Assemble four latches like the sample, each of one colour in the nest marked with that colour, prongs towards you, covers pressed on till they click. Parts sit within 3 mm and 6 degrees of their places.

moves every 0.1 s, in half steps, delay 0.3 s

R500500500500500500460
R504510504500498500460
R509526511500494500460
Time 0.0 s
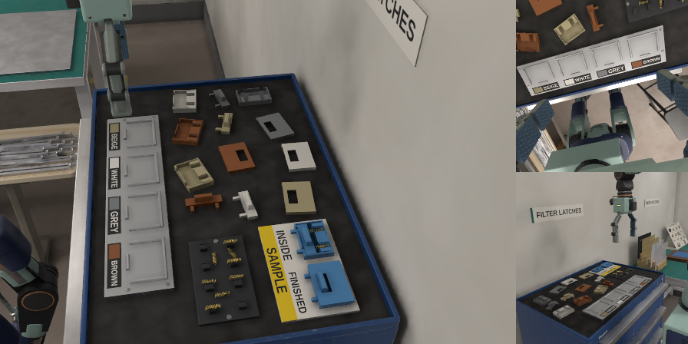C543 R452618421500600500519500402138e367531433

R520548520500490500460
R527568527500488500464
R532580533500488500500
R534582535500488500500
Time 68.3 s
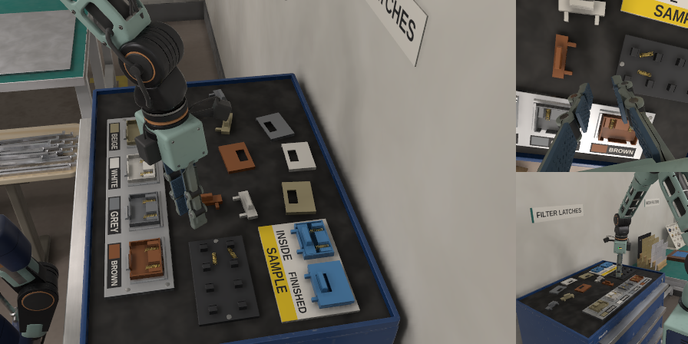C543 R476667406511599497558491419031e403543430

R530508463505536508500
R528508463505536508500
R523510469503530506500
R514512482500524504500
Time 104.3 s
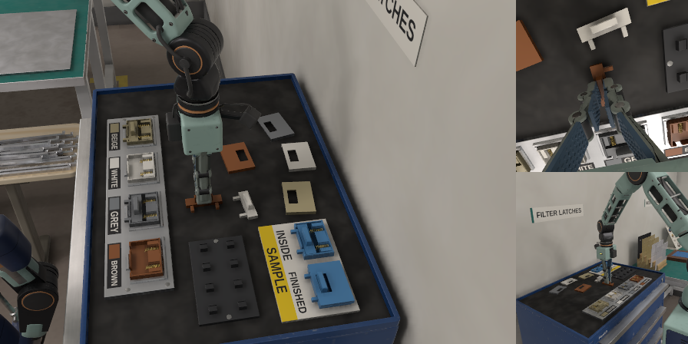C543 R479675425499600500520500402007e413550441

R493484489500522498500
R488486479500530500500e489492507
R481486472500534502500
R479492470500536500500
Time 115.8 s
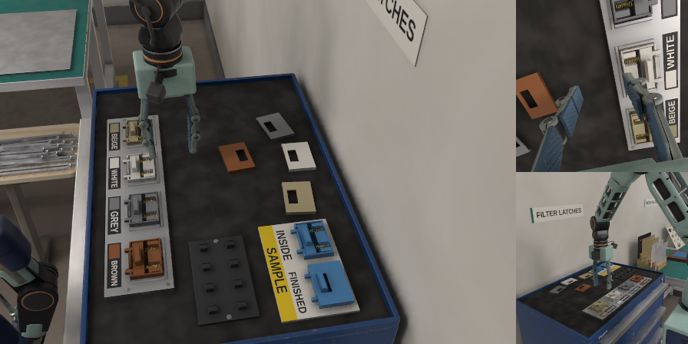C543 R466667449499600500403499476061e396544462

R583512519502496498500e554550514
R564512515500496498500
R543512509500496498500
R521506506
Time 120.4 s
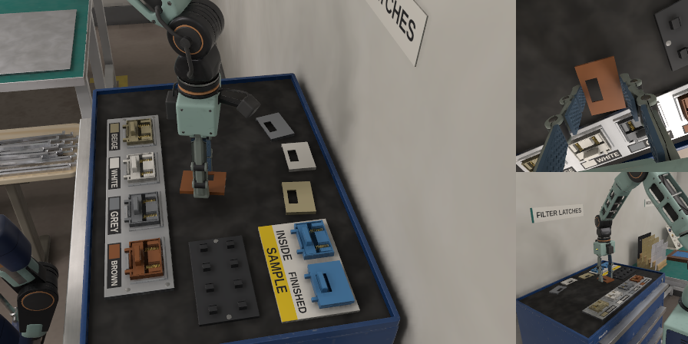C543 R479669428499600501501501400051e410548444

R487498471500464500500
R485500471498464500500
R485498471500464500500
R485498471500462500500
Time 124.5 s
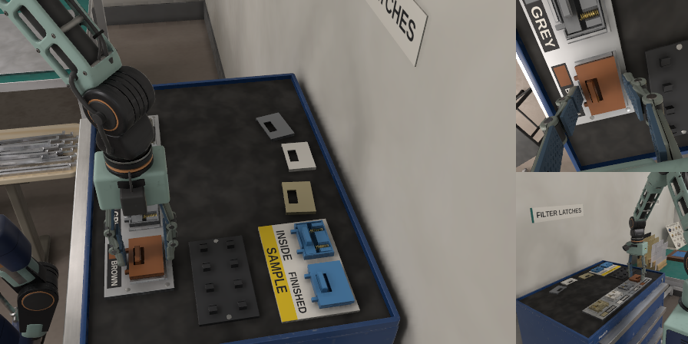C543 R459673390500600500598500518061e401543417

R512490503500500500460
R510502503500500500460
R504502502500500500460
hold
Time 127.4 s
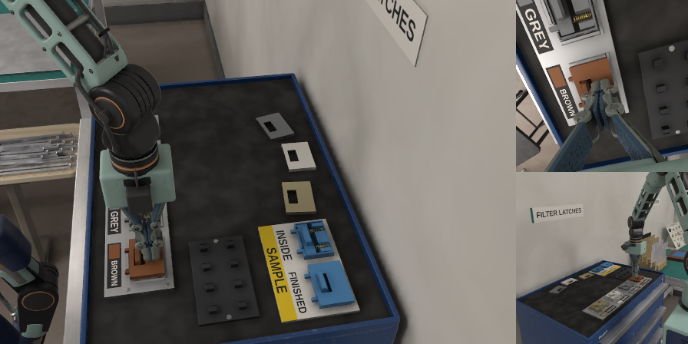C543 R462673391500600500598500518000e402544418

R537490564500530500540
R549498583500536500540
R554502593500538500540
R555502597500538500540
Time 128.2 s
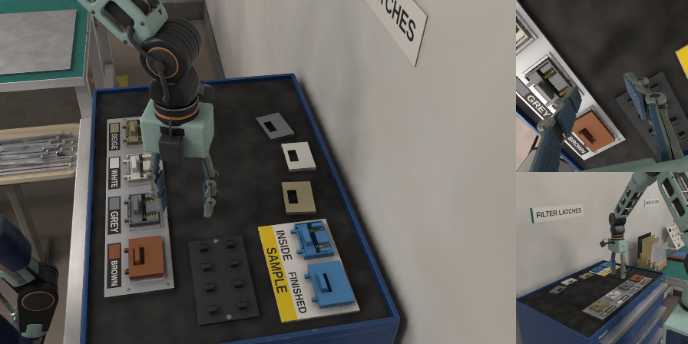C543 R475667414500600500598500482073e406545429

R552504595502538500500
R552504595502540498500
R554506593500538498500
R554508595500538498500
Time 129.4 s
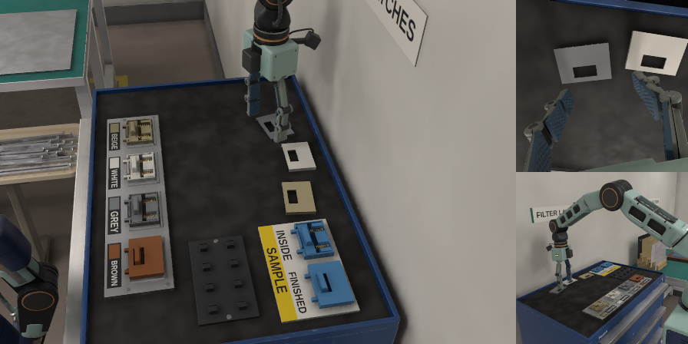C543 R509671475499600500550500414086e428572461

hold
hold
R500512498
R502522498
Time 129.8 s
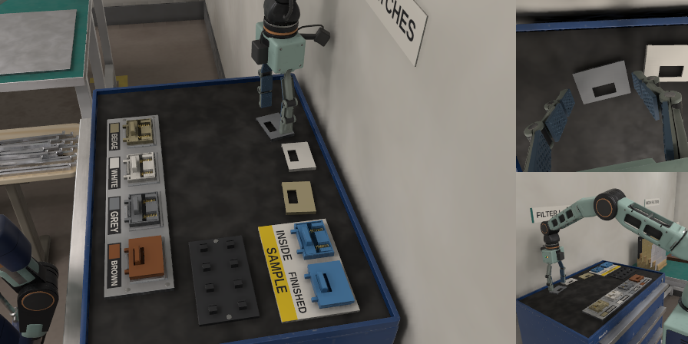C543 R512672481499600500540500408086e430577464

R502524498
R500518500
R498512500
R500506500
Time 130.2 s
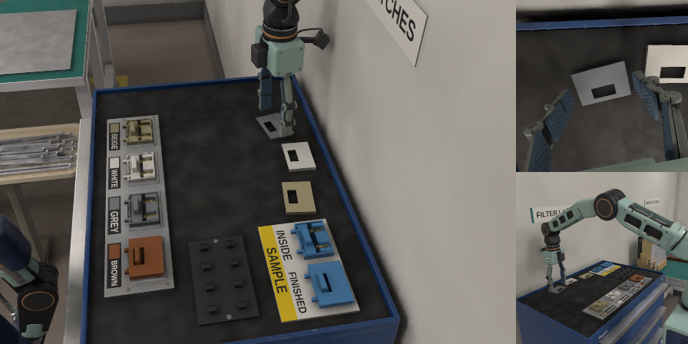C543 R512674481500600500540500408086e431578464

hold
R500502500500500500487
hold
hold
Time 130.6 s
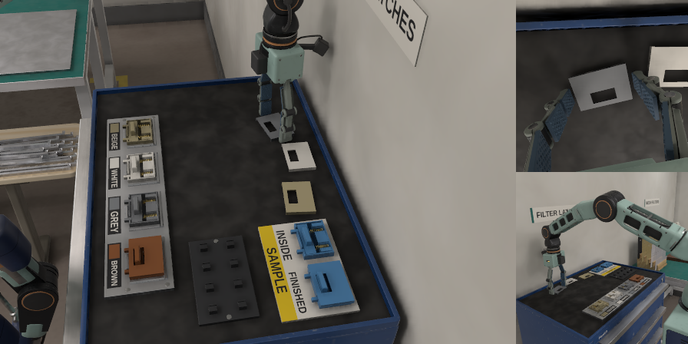C543 R512677481500600500540500408086e431579464

hold
hold
hold
hold
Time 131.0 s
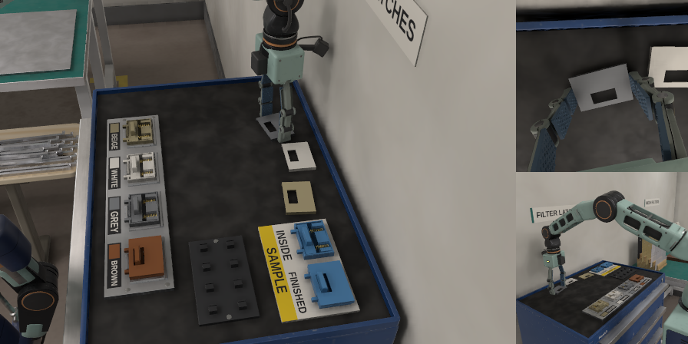C543 R512677481499600500540500408076e431579464

R500484500
R498474498e490488505
R486476485500502500500
R473488471500504500500
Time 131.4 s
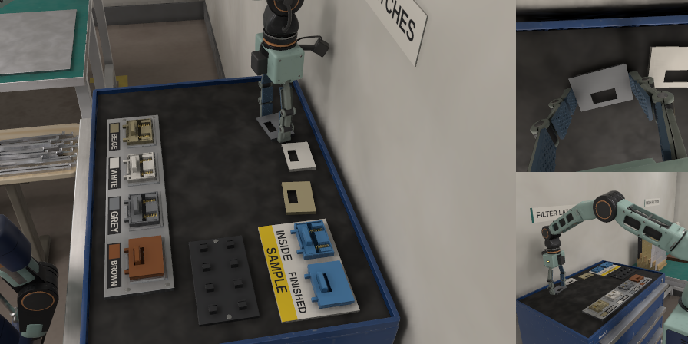C543 R512677481500600500540500408076e431579464

R454488449500506500500
R438486432500508500500
R432486427500508500500
R432486425500508500500
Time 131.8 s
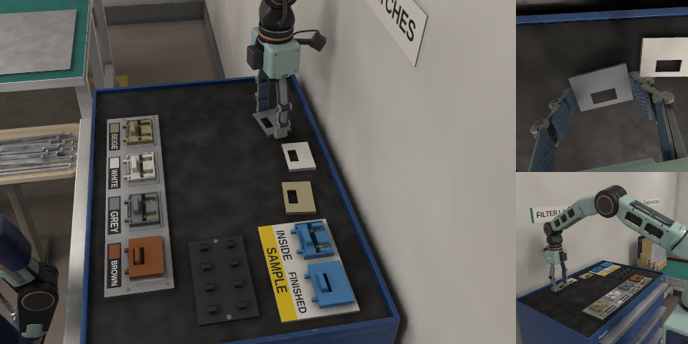C543 R509673478500600500539500408076e428573464

R432488425500508502500
R432490427500506502500
R432492427498506502500
R432494425498508502500
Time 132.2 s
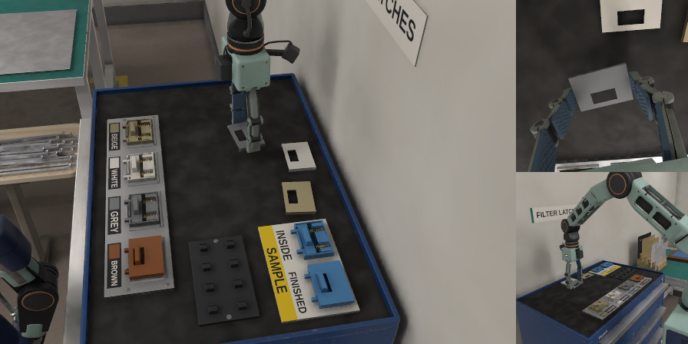C543 R495670462501600501533500406076e418558457

R432496425498508502500
R432496425500506502500
R432496427500506500500
R432498425498508500500
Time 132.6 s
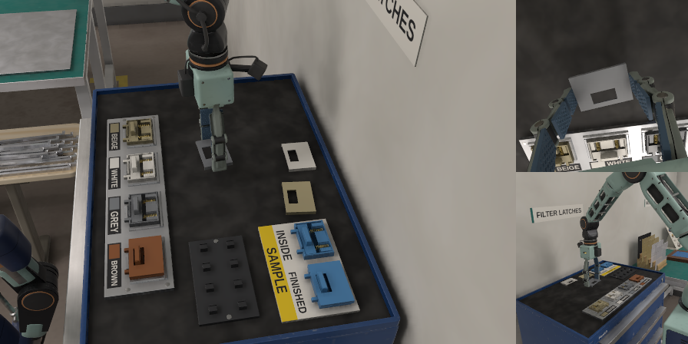C543 R481668446501600501528501404076e409548450

R434500429498508502500
R439502434500508502500
R452504447500506502500
R468504463498504500500
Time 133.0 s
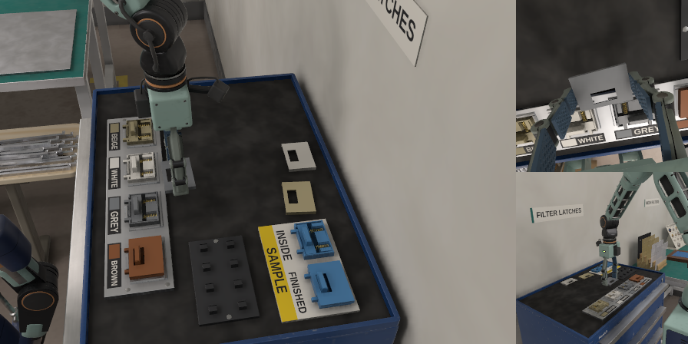C543 R466668430501600501523500403076e399541443

R484502482
hold
R500500500500500502500
hold
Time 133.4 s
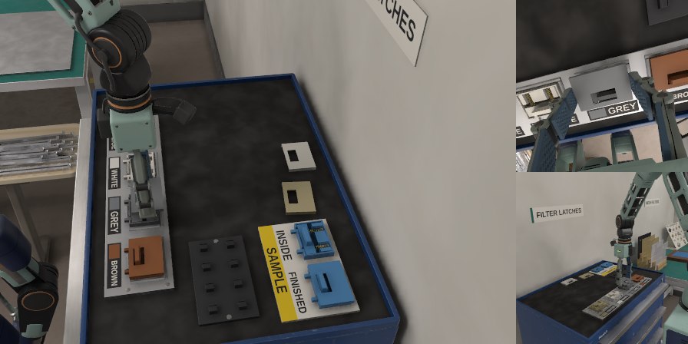C543 R455668418501600501519501402076e394538438

hold
hold
hold
hold
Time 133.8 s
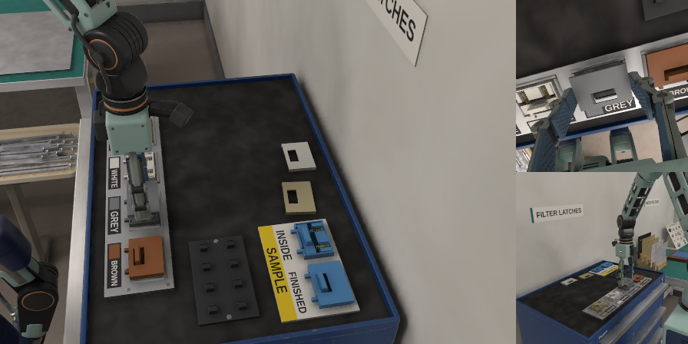C543 R454669418500600501519501402076e394538438

hold
hold
hold
hold
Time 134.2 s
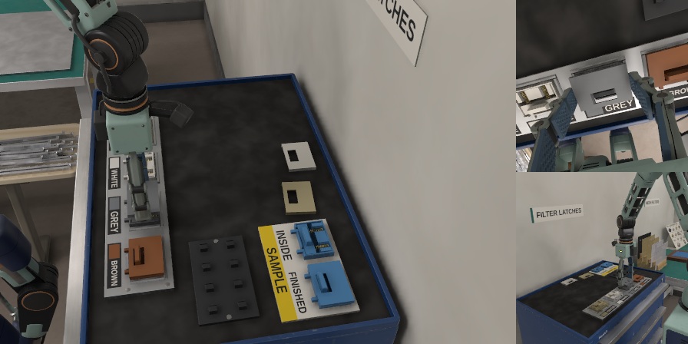C543 R454669418500600501519500402076e394538438

R500512500
R500522500
R500520500
R500514500
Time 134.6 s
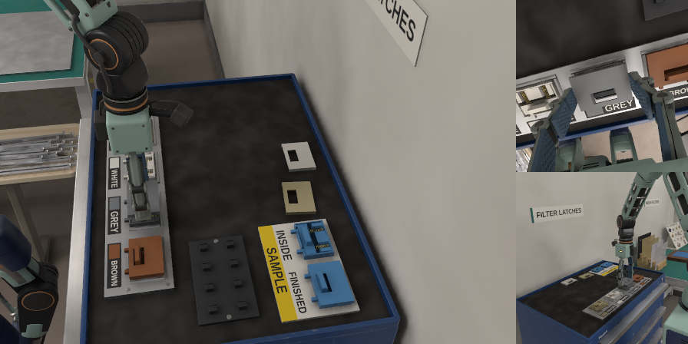C543 R454668418500600501519500402076e394538438

R500510500
R500508500
R500506500
R500504500500500500509
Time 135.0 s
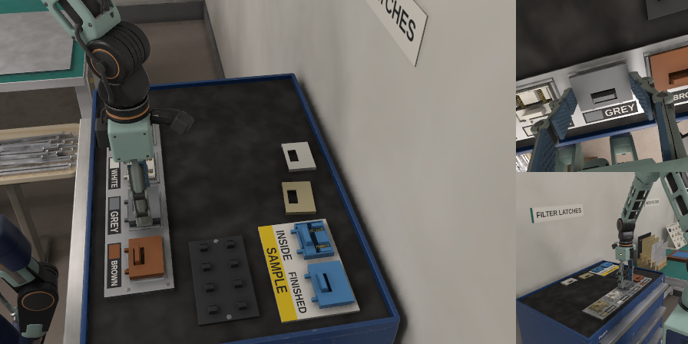C543 R454672418500600501519501402076e397539438

hold
hold
hold
hold
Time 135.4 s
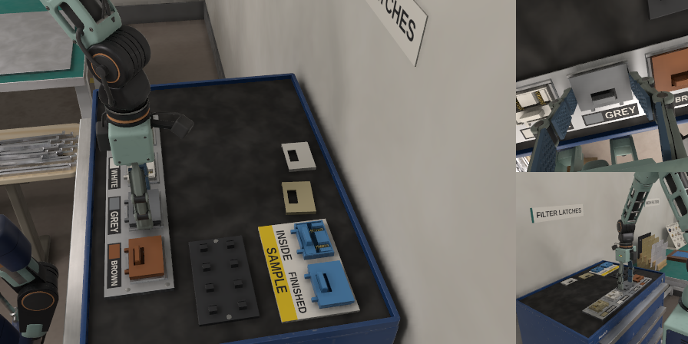C543 R454674418500600501519500402077e398540438

hold
hold
hold
hold
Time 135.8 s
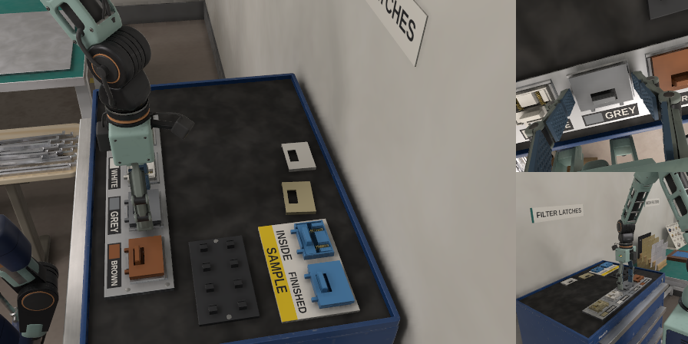C543 R454674418500600501519501402085e398540438

hold
R500486500
R500476500500500500460
R506482501500500500460
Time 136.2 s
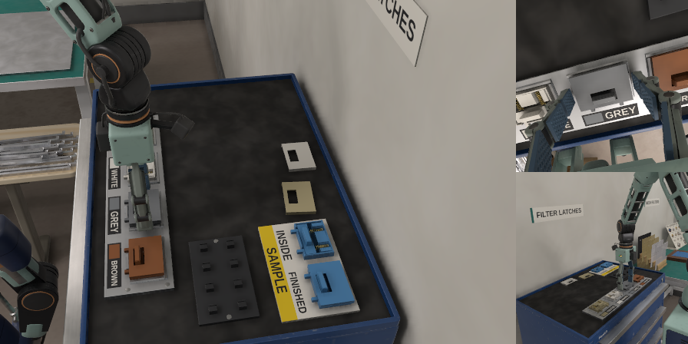C543 R454674418500600501519501402085e398540438

R510496503500500502460
R508504503500500502460
R502504502500500500460e505504510
R500502500500500500460e503502508
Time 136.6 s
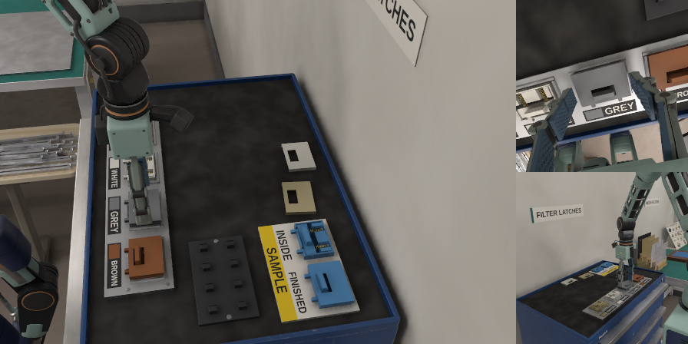C543 R455670418500600501518501402074e396539438

R500502500500500500466
hold
R500504500
R500508500
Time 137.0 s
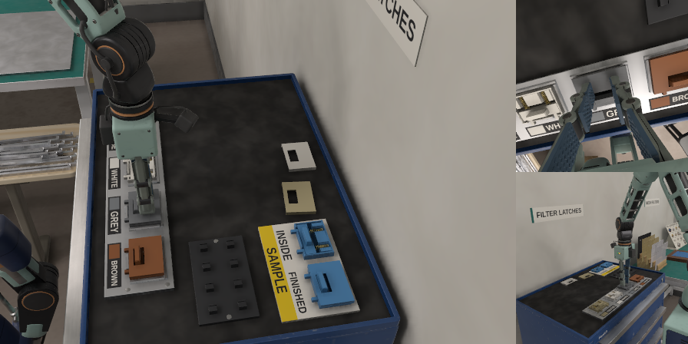C543 R456671418499600501519501402019e397540439

R500512500
R500516500
R500522500
R500530500
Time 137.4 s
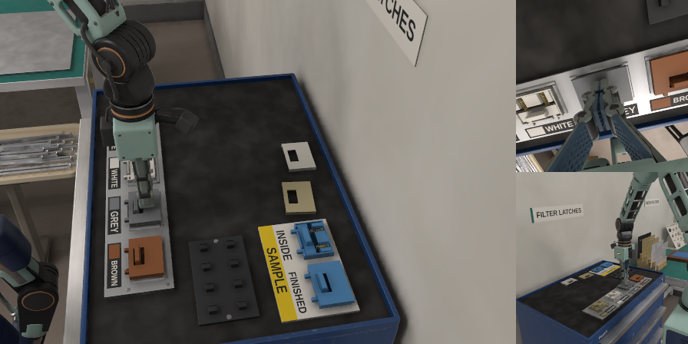C543 R456672418499600501518501402000e398540439

R500534500
R500536500
R500532500
R500520500
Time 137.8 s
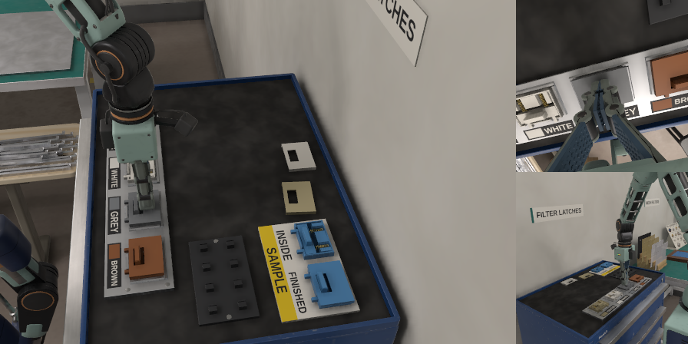C543 R456673418500600501518501402000e399540439

R500506500
R500502500
hold
hold
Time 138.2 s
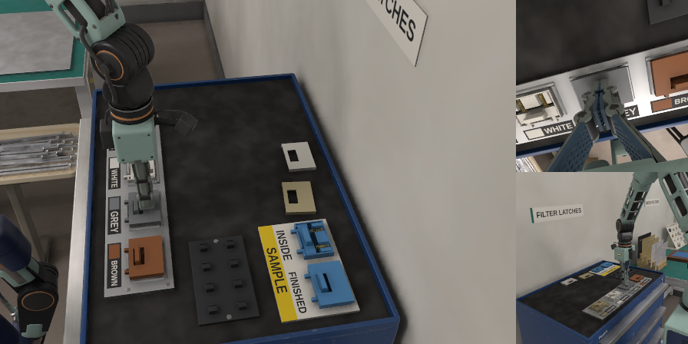C543 R456673418500600501518501402000e399541439

hold
hold
hold
hold
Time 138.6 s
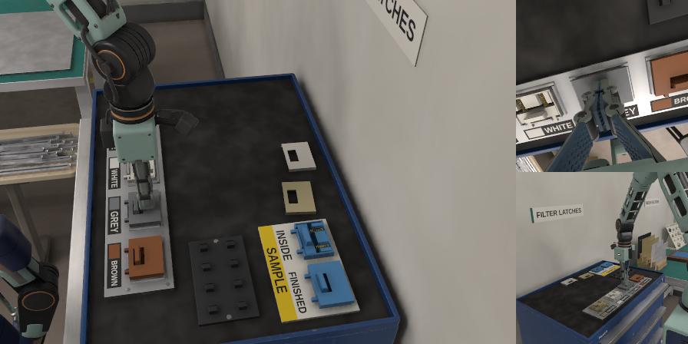C543 R456673418499600501518501402000e398540439

hold
hold
hold
hold
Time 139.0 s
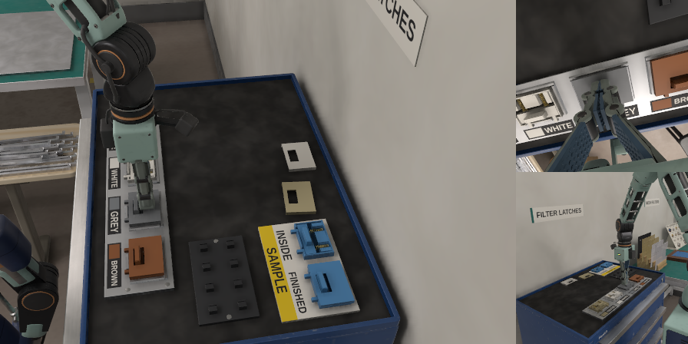C543 R456673418499600501518501402000e398540439

hold
hold
R500490500
R504476502500500500540
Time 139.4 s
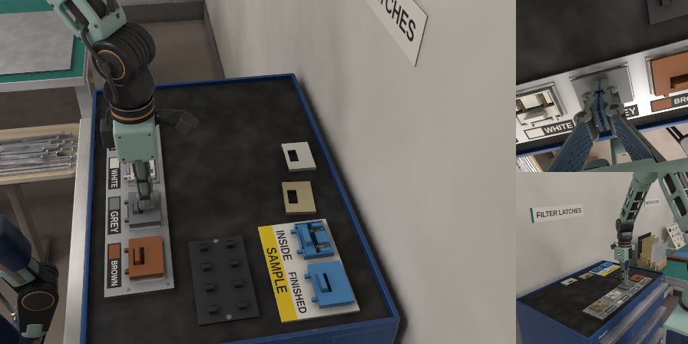C543 R456673418499600501518501402000e398540439

R517472510500500500540
R536478520500500500540
R562490536498500500540
R584496549500500500540
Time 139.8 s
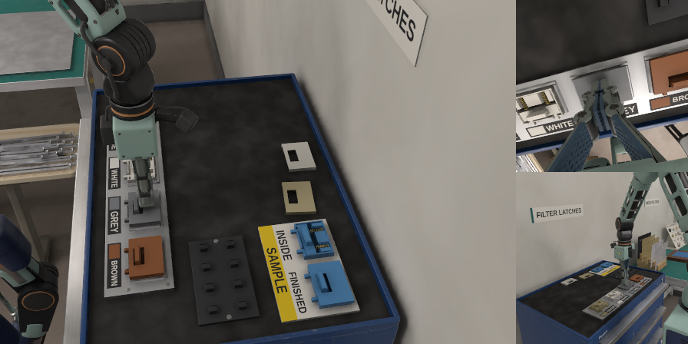C543 R456670418500600501518501402000e397540439

R590502555500502500540
R592504552500502500540
R590506553
R592506554
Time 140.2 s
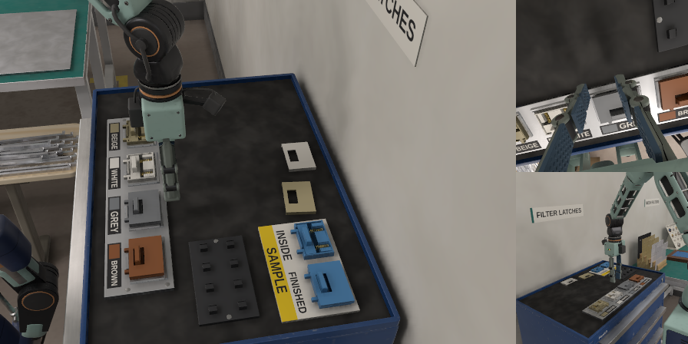C543 R468667425499600500518500402047e402543442

R590506555
R592506554
R592508552500502498500e555566526
R590510551e555572524
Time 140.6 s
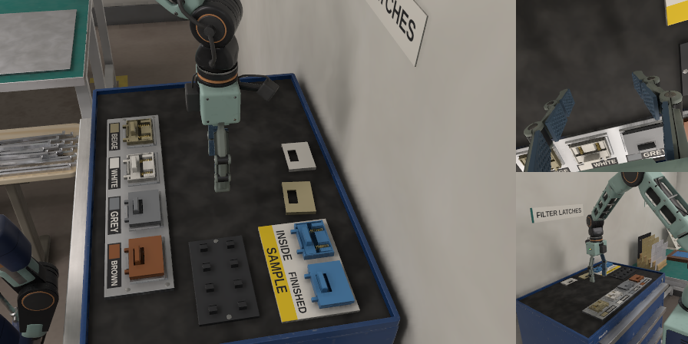C543 R488668437498600500517500401087e415553448

R588510551
R584510547
R566510537
R545508525502502496500
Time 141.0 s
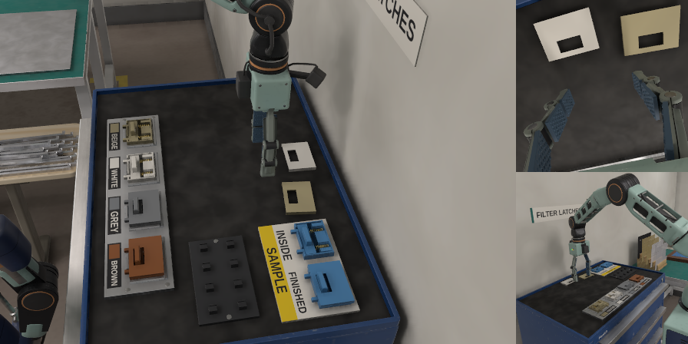C543 R508670449498600500516500401087e428568453

R524504514
hold
hold
hold
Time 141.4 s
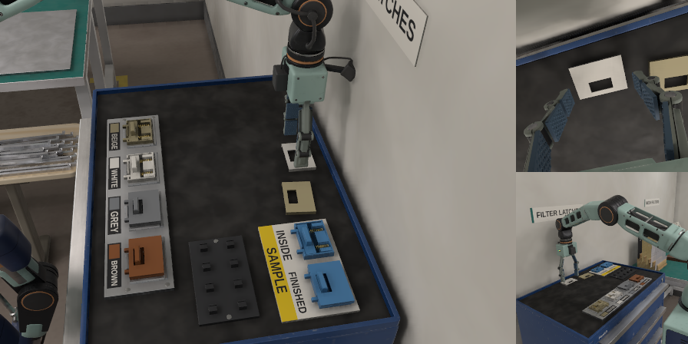C543 R522672457499600500516500401087e437584454

R500512500
R502522498
R502524498
R500518500
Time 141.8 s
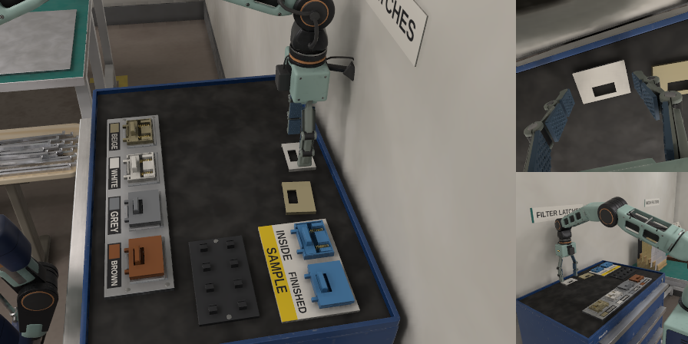C543 R523672458500600500515500401087e437585454

R500510500
R500506500
hold
hold
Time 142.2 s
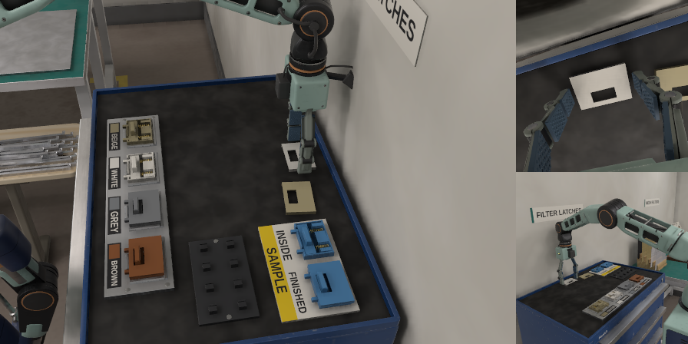C543 R523676457500600500515500401087e438586454

hold
R500500500500500500487
hold
hold
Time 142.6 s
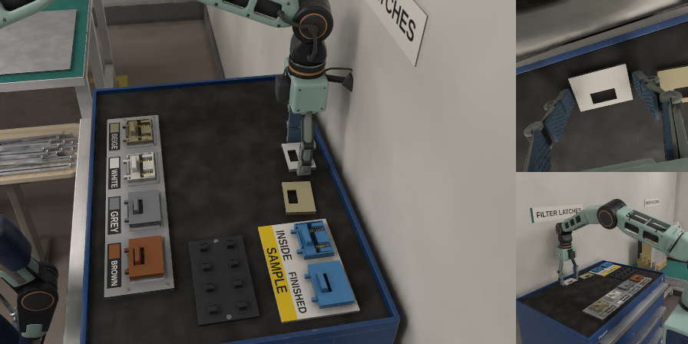C543 R523677457500600500515500401087e438586454

hold
hold
hold
R500498500
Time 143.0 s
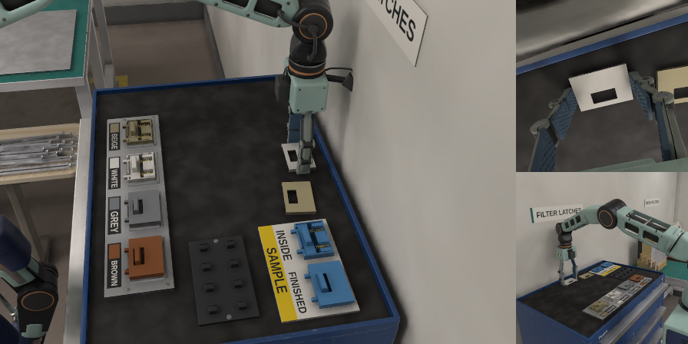C543 R523677457500600500515500401076e438586454

R500486502
R498474500
R481476496
R459486492
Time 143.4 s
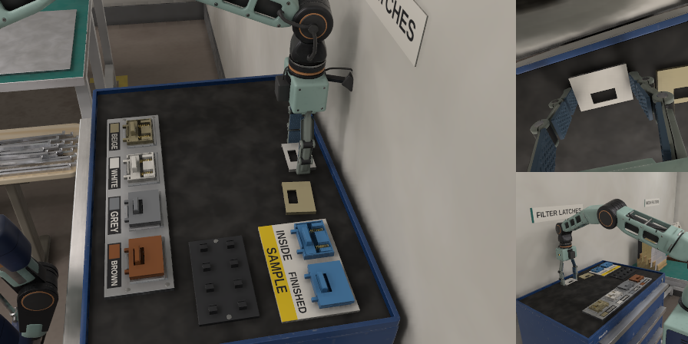C543 R523677457500600500515500401076e438586454

R432488489
R410484486500498500500
R397484481
R397486481
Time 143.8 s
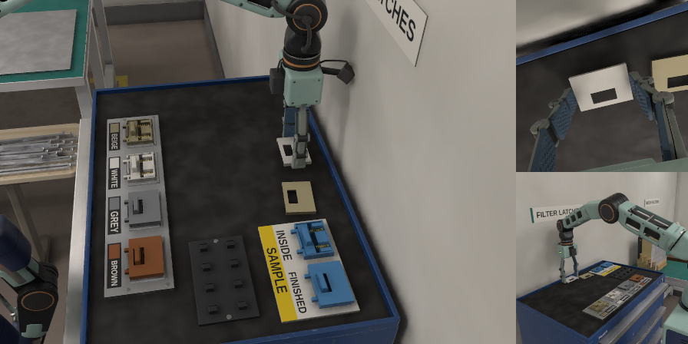C543 R519673457500600500516500401076e435579454

R400490483e434434501
R400490483498498502500
R398492483
R398494483
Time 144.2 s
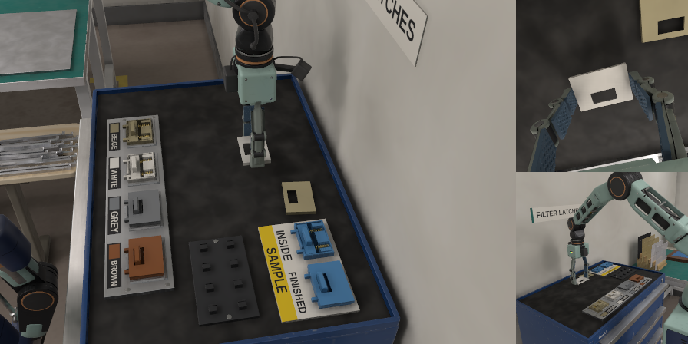C543 R498670453501600501517500401076e420559454

R400498483
R402500482500498504500
R402500482
R410500484
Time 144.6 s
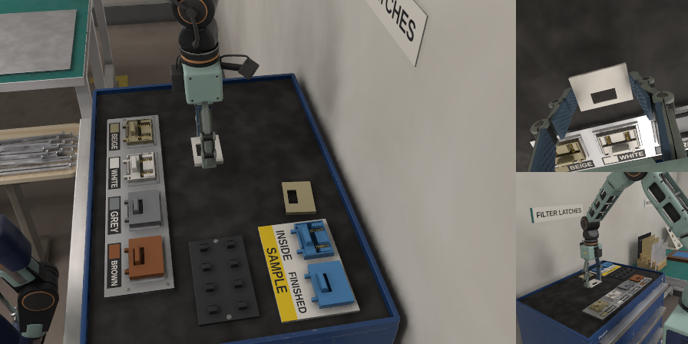C543 R476668449501600500518500402076e405546453

R428502488
R451504491498498502500
R477504496
hold
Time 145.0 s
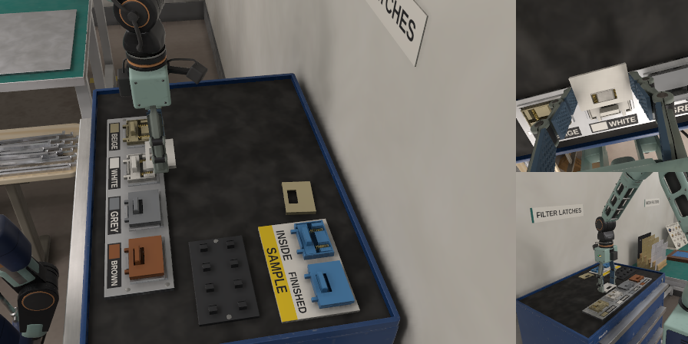C543 R456668446501600501519500402076e391538448

R500500500
hold
hold
hold
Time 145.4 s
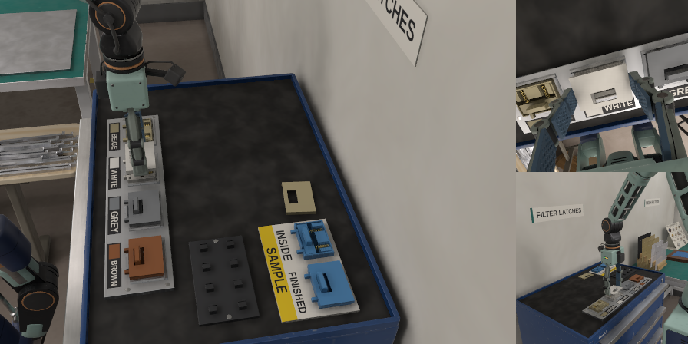C543 R449669445500600500519500402076e387536446

hold
hold
hold
hold
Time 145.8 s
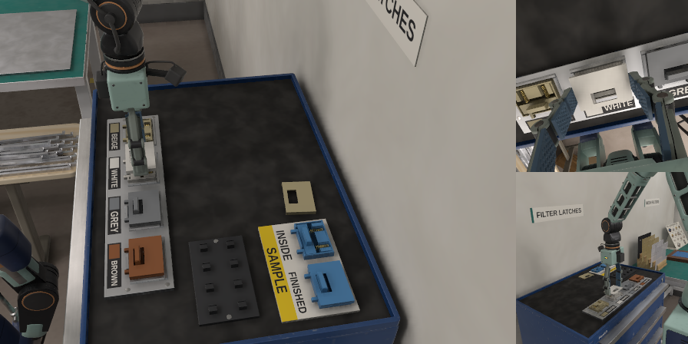C543 R449669445500600500519500402076e387536446

hold
hold
R500510500
R500518500
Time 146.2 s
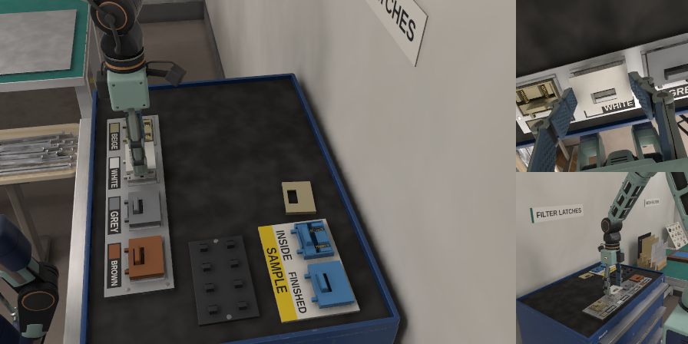C543 R449669445500600500519500402076e387536446

R500520500
R500514500
R500510500
R500508500
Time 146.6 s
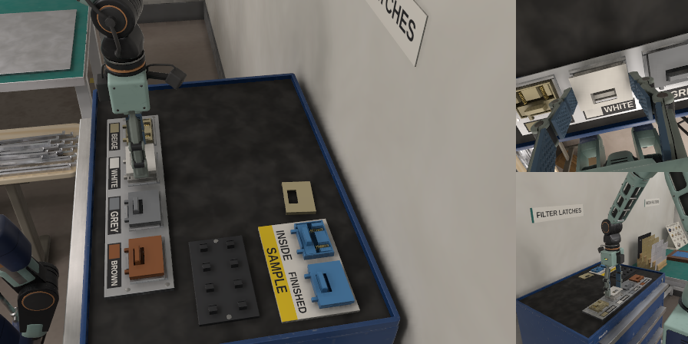C543 R449671444499600500520500402076e389537447

R500506500
R500504500500500500508
hold
hold
